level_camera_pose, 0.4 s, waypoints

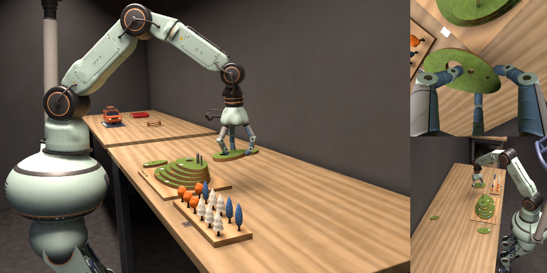R 90 279 1177, 1 100 0, 80 -1 60, 64, tips 0 -39 146, 35 20 146, -35 19 146. Base. Camera 397, -1 19 98, 100 4 0
R522570544501600500580499560064t500500500i500500500m500500500 B500500500

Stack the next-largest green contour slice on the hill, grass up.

R512570548500600500600500503049t500507498i489494497m511495498
